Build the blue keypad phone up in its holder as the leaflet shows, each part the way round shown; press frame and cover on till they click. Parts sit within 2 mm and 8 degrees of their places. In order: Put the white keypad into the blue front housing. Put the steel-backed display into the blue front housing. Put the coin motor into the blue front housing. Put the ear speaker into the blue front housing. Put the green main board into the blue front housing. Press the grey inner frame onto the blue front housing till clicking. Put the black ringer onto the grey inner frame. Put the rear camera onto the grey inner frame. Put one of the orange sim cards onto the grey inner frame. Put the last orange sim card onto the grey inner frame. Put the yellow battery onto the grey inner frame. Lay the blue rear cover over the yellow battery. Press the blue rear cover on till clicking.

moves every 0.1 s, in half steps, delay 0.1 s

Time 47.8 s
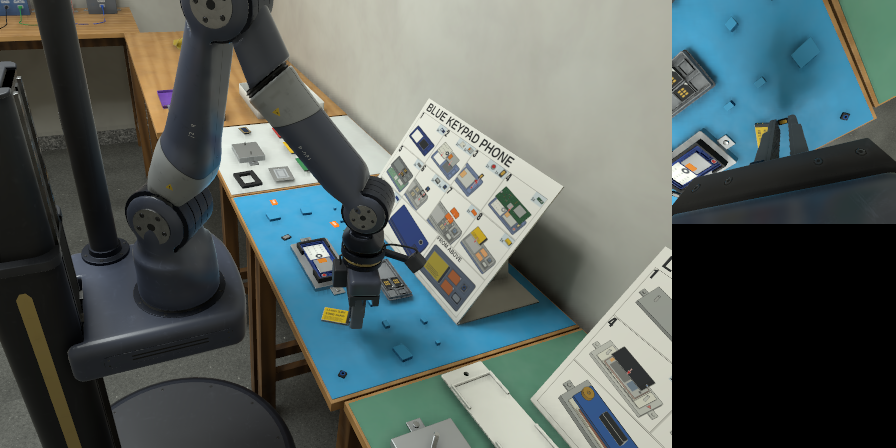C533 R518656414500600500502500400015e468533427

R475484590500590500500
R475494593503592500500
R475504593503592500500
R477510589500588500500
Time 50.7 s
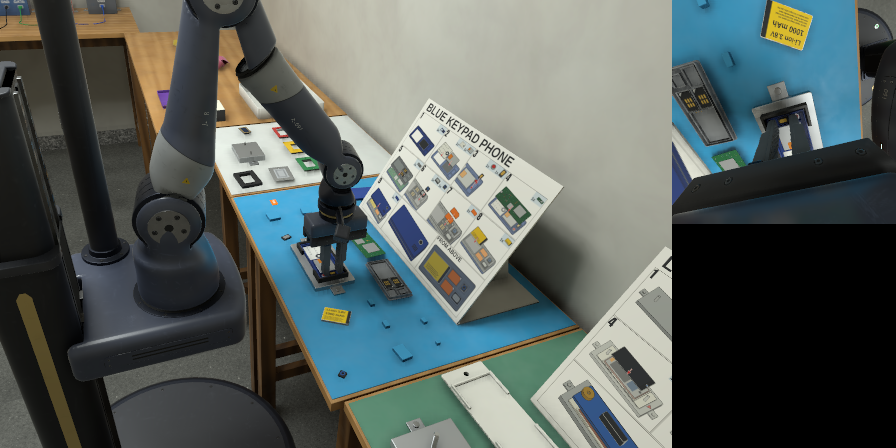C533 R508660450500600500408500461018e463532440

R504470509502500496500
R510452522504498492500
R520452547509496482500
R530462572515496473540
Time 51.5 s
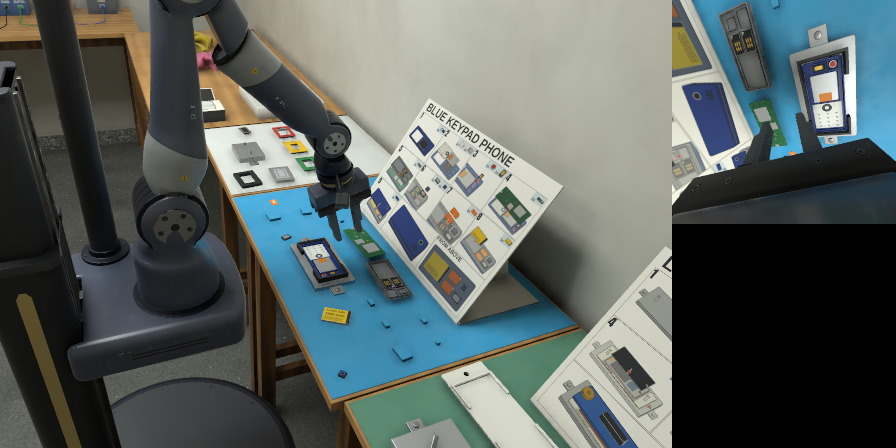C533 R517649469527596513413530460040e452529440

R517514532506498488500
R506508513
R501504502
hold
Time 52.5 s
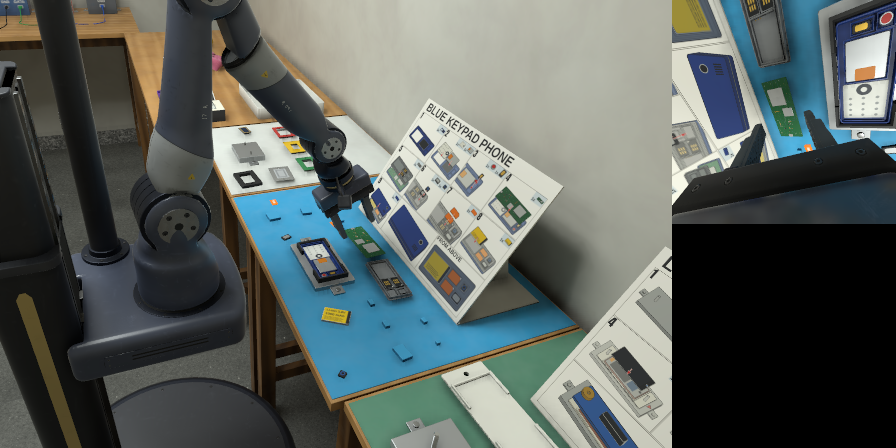C533 R522652477536591518418540460058e457530444

R513518505485500530500
R517528507480500541500
R518534509478500545500
R512536506485500530500
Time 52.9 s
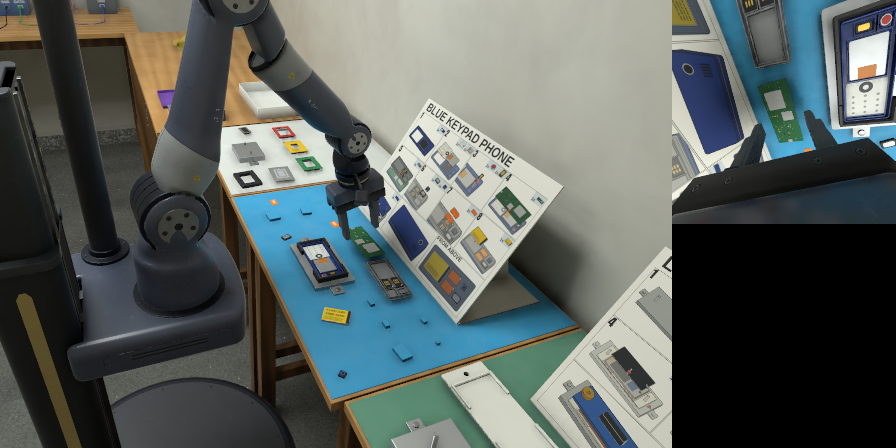C533 R524656479515599508411517457058e467534450

R504532502493500515500
R499520498
R499508498500500500488
hold
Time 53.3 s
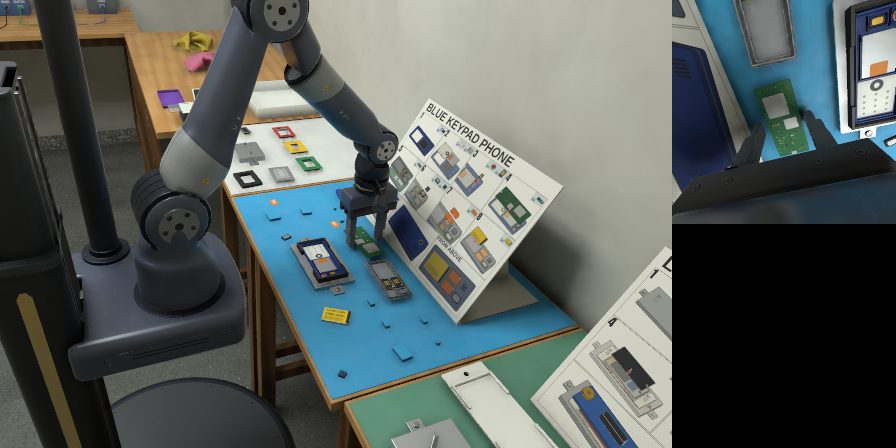C533 R526662480500600500410500456058e478540455

hold
hold
hold
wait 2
R500496497
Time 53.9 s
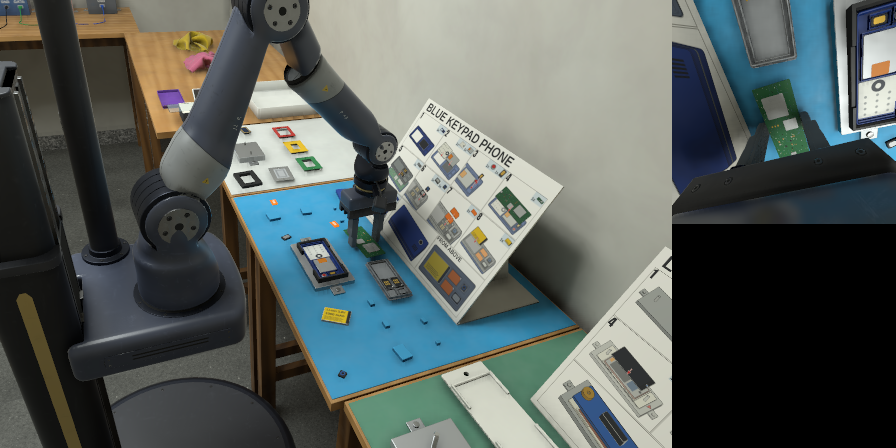C533 R526663480500600500410500456047e478540455

R498488497
R489470491
R476454480
R457456459500502500500
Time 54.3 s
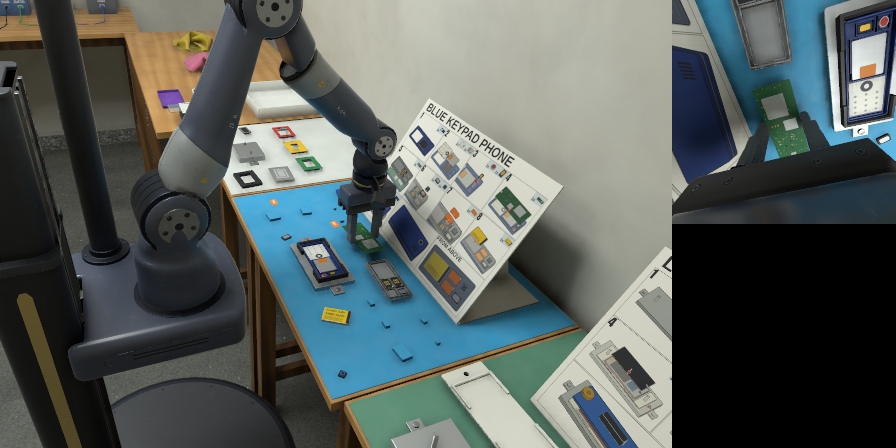C533 R524658478500600500410501456047e476538454

R437472441500506500500
R428488435500506500500
R429502437498504501500
R441520446498504501500
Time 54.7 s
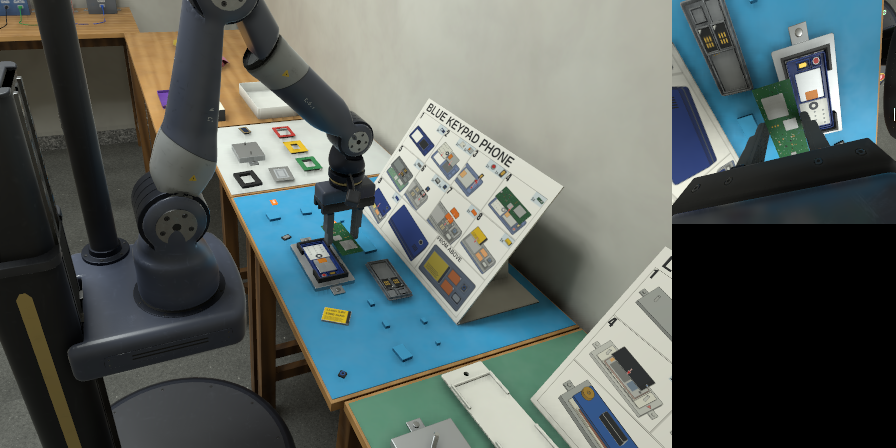C533 R511653466501600500409501460047e462532445

R458530461
R479522480
R494512495
hold
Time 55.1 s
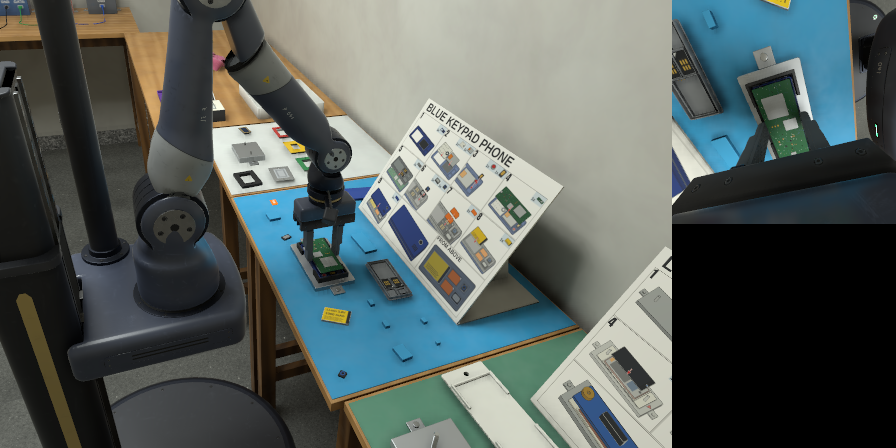C533 R503658459500600500408500461047e459530442

R500502500
hold
hold
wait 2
R500502500
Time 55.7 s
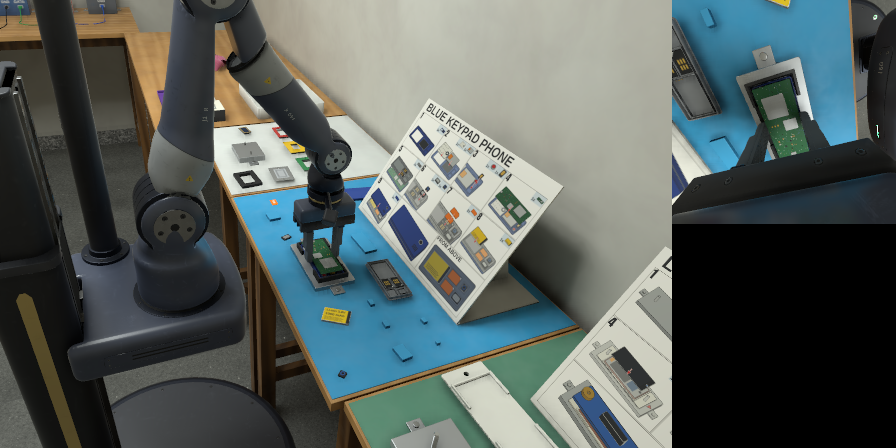C533 R503659459500600500408500461047e459531443

R500504500
hold
R500502497
R500500497
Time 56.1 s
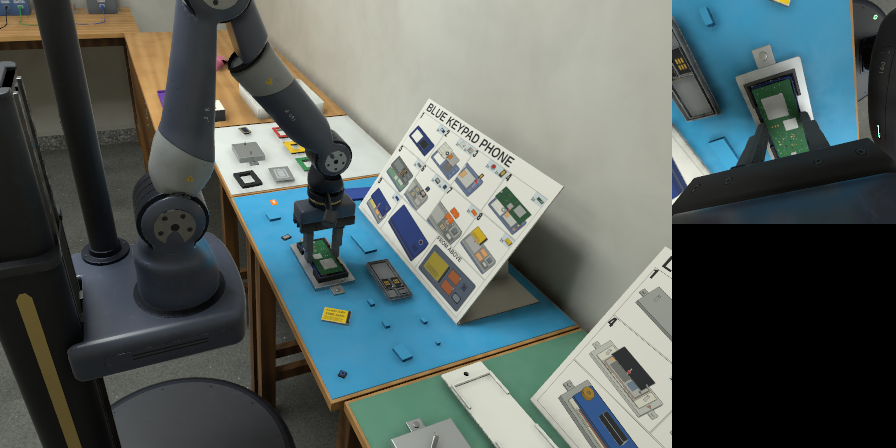C533 R503660459500600500408500461047e460531443

hold
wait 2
R500500500500500500503
hold
hold
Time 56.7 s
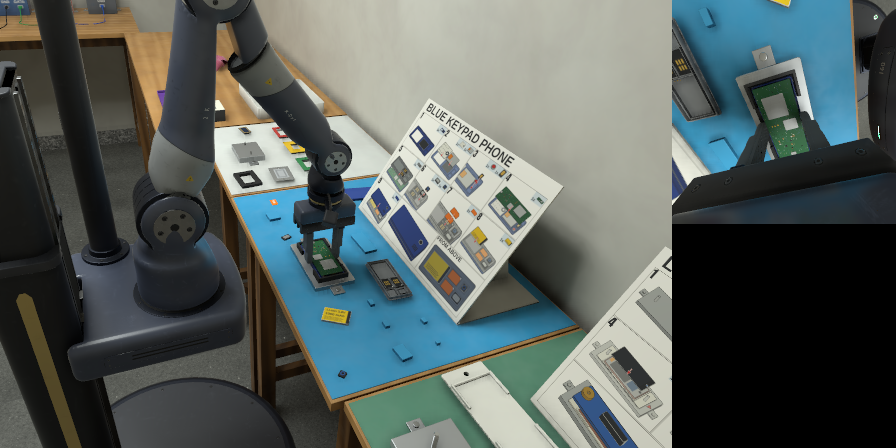C533 R503660459500600500408500461050e460531443

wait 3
R500496500
R502490499
R508470494502502496500
R521452488501502492500
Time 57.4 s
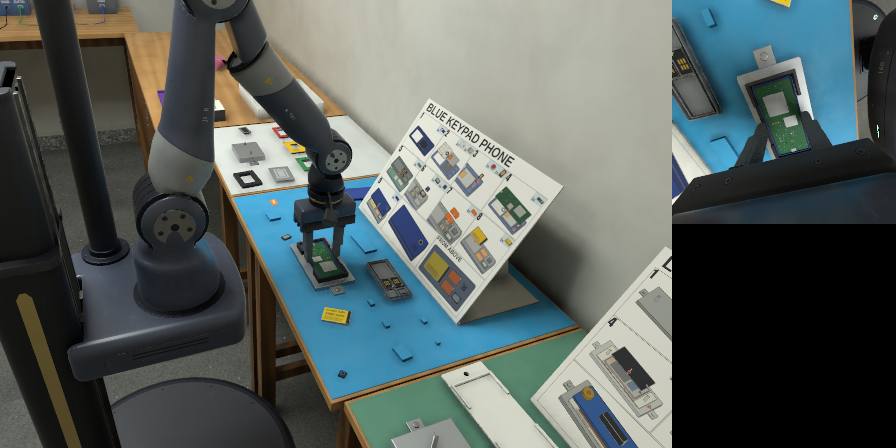C533 R503659459500600500408500461050e459531443

R546450478502502479500
R570462468504504468509
R586478462505504462500
R587492461507504461500
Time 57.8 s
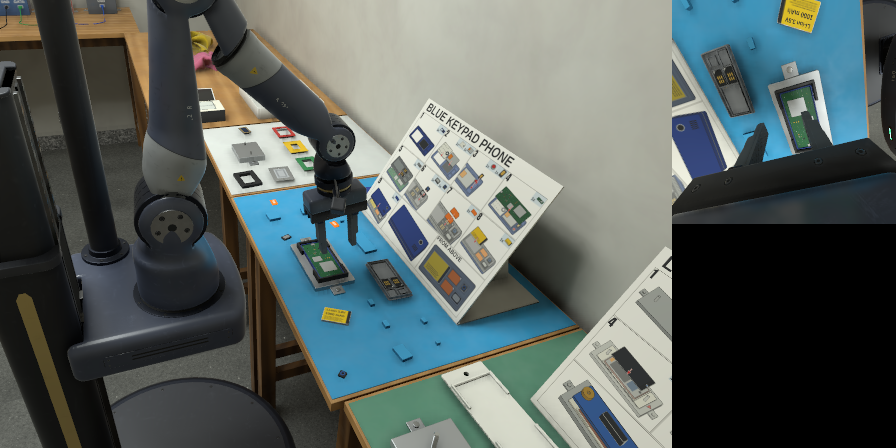C533 R513649455515599502408515463055e450529438

R579506467506504467500
R561514475503504476500
R537514487502502486500
R514508495
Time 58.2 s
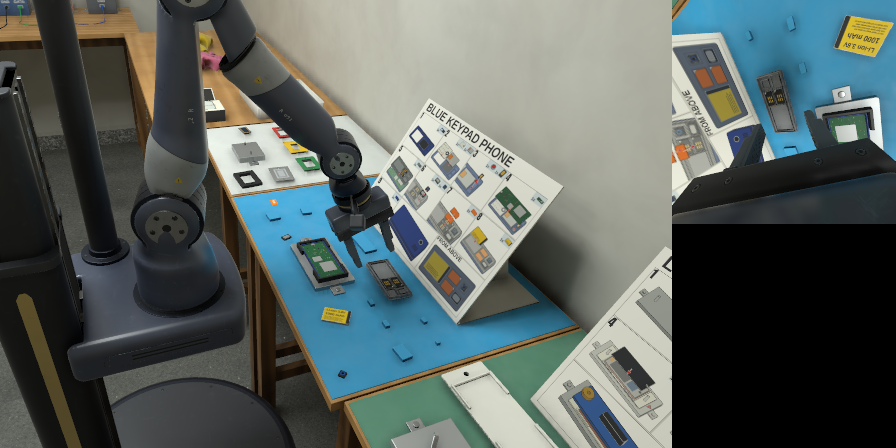C533 R530649448538592505414538467059e456530437

R503504498
hold
hold
hold
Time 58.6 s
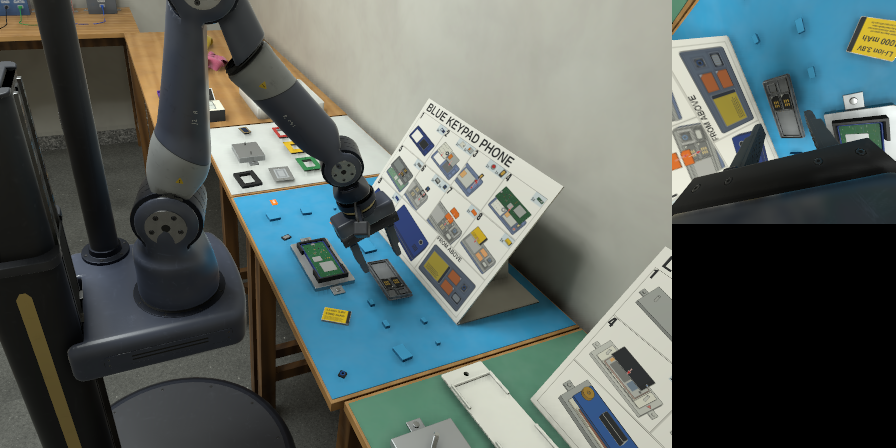C533 R532651447540591506414540467059e458530437

hold
R500502500498500501500
R503504500499500506500
R508508501497500519500
R513516501495500535500
R518528502493500546500
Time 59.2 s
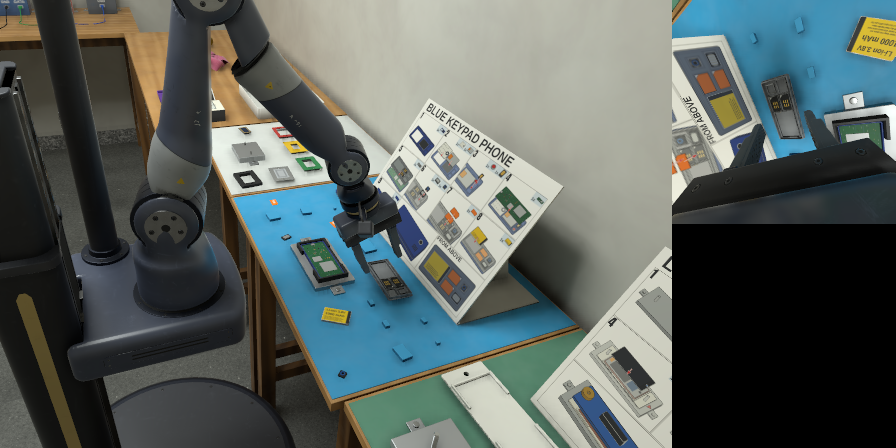C533 R532652447534594504412534467059e461531438

R520536501493500549500
R514536502495500535500
R506532501499500516500
R500520500499500506500
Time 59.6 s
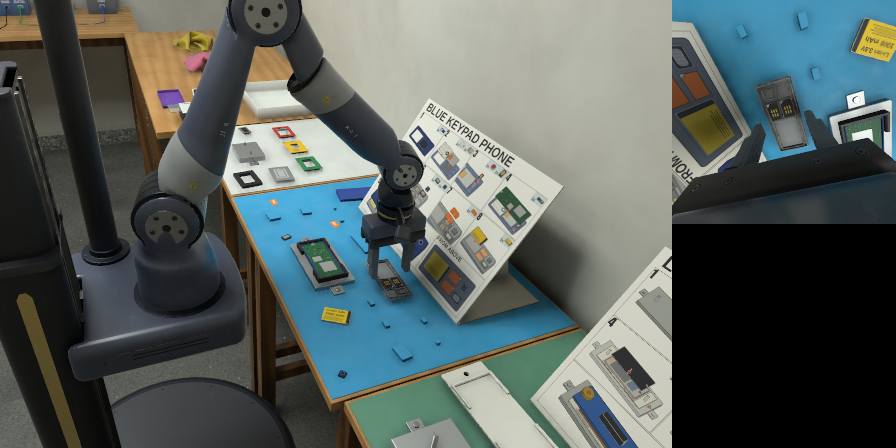C533 R536659448503600500406503466059e479538440

R500508500501500502488
hold
hold
hold
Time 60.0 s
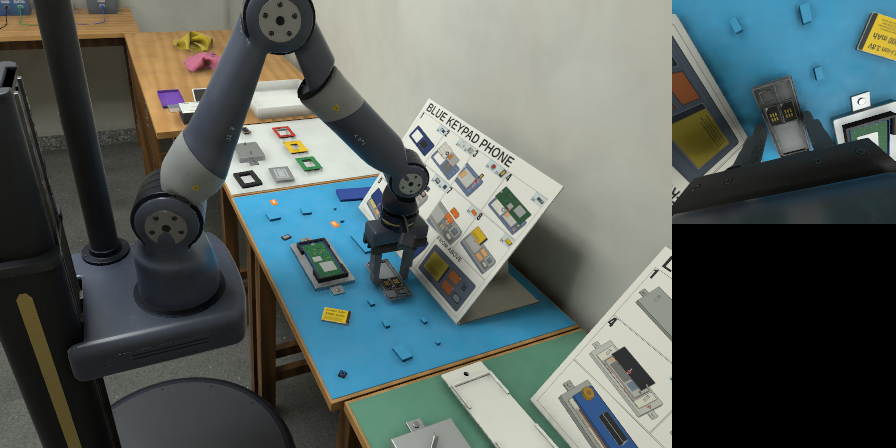C533 R537661448500600500406500466049e482539441

hold
hold
R499496498
R497488500
R482468505
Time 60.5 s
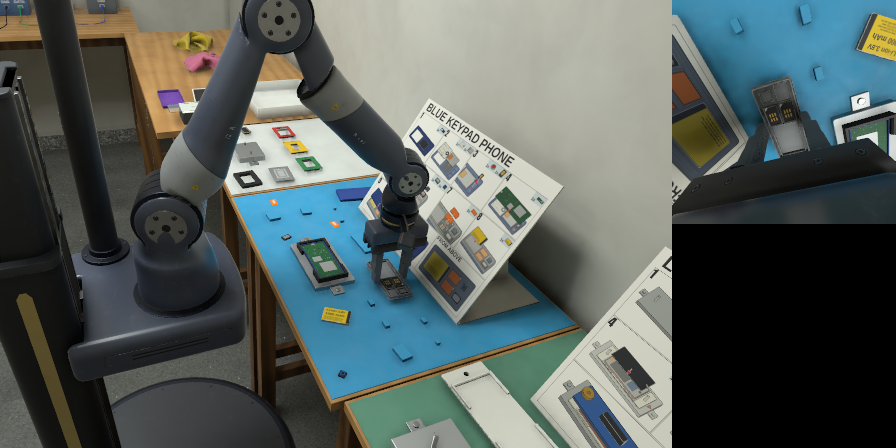C533 R536661448500600500406500466048e482539441

R462454512
R434460521500498500500
R408474530500496500500
R395488534500494500500
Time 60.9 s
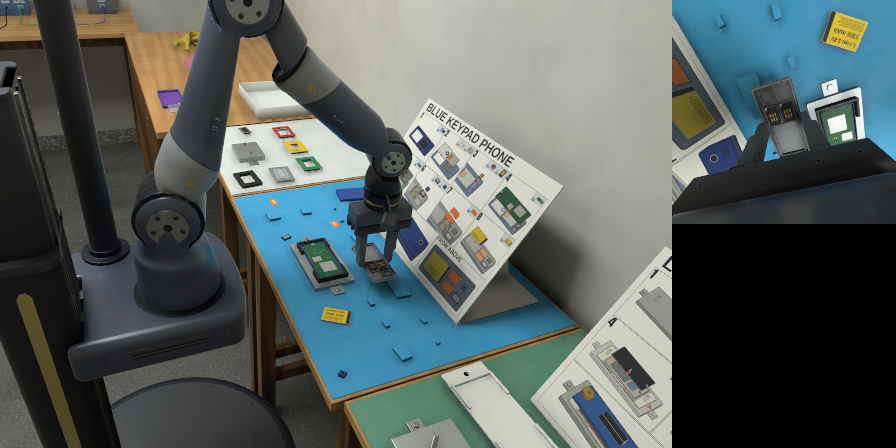C533 R526653452500600500406500465048e471534441

R395502534
R417520528500496500500
R439530521
R468524510
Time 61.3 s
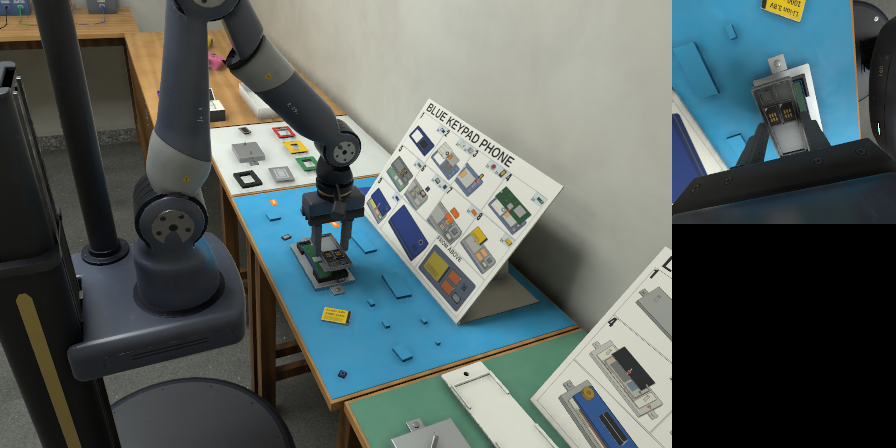C533 R506655459501600500408501462048e457530441

R490512502501500502500
R500506500
R502502499
hold
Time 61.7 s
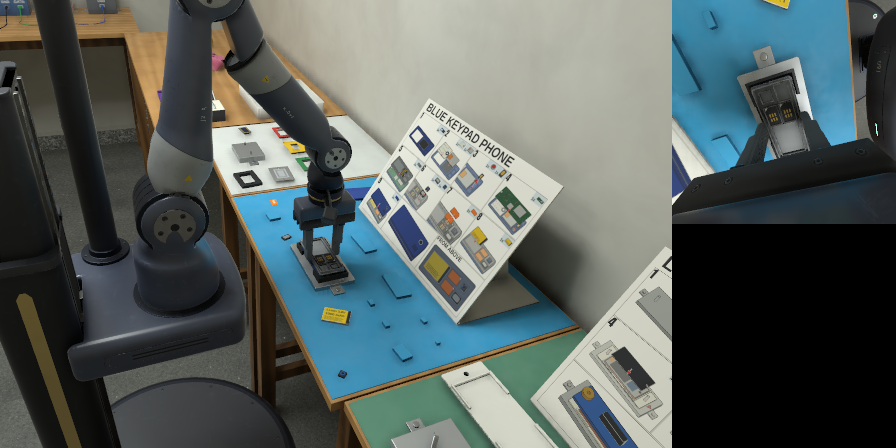C533 R503658459501600500408500462048e458530442

hold
hold
R500502500
R500504500
R499504498
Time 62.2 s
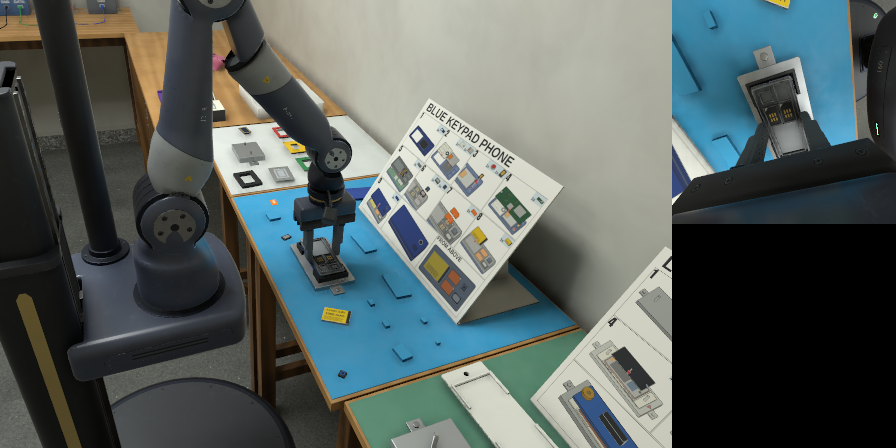C533 R503658459501600500408501462048e458530442

R499504498
hold
hold
R500504500
R500510500
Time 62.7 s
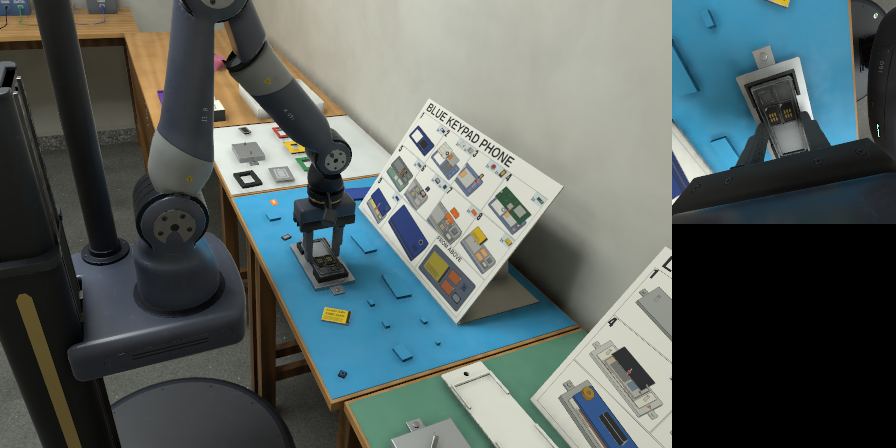C533 R503659459500600500408500462048e459531443

R500514500
R500520500
R500524500
R499526498
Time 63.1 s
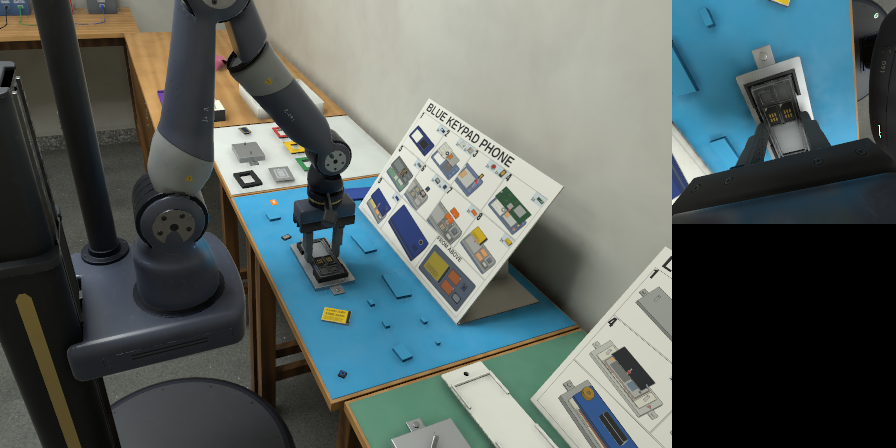C533 R503659459501600500408501461048e460531443

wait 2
R499518498
R499512498
R499508498
R499504498
hold
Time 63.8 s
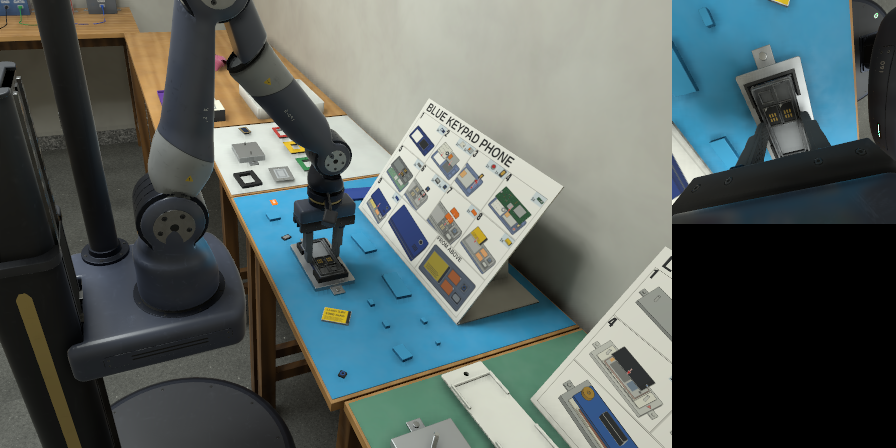C533 R503659459500600500408500461048e460531443

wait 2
R502508499
R502516499
R499524498
R499530498
R499534498
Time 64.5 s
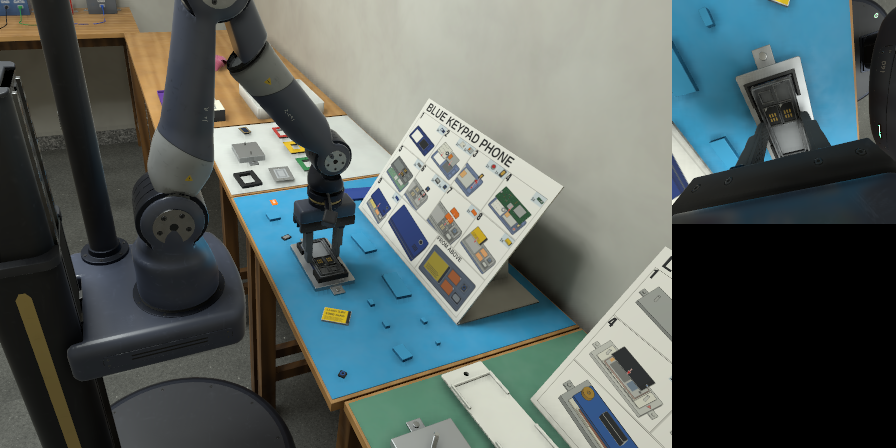C533 R503659459501600500408501461048e460531443

hold
R503500500
hold
hold
hold
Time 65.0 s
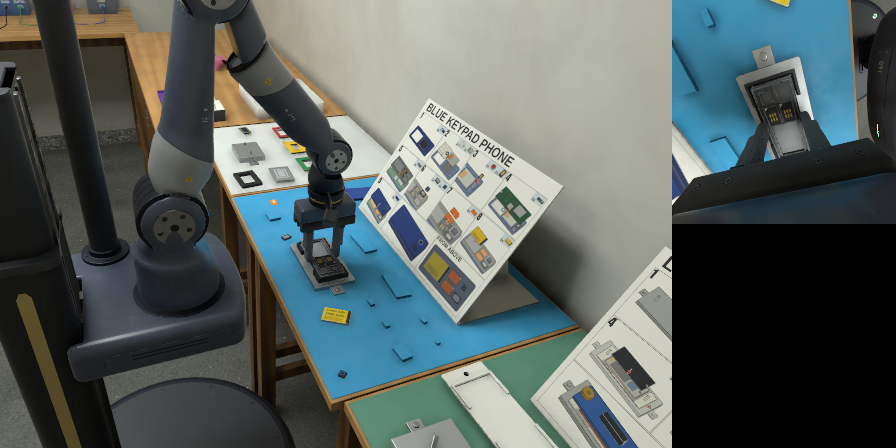C533 R503659459500600500408500461048e460531443

hold
R503502500502500499506
hold
hold
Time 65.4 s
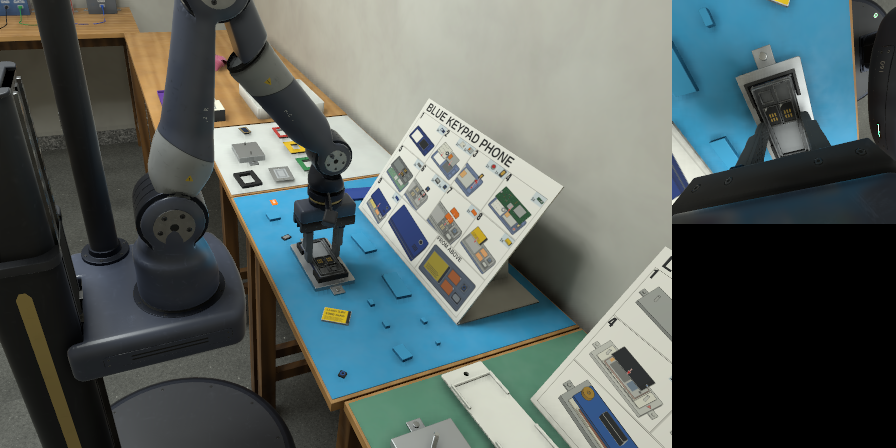C533 R503659460501600500408501461053e460531443

R499502498
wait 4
R499496498
R496488501
R482468513504492495500
